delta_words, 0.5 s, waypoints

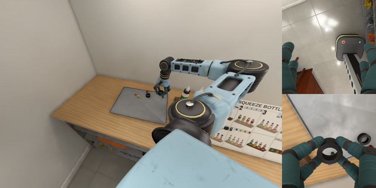R 146 469 496, -1 100 0, -79 -1 61, 18, tips 20 -15 130, 19 18 130, -19 20 131, -19 -18 130. L -526 361 -127, 0 100 0, 58 0 81, 112, tips 19 66 131, 19 -66 131, -19 -66 131, -19 66 131. Base. Head -54 44. Camera 625, 0 70 72, 100 0 0

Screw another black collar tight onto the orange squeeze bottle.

R right 178 up 65 near 28 ccw 37 close 15t499518491i500470484m500469484r500529485 L right 0 B500500500 E501500
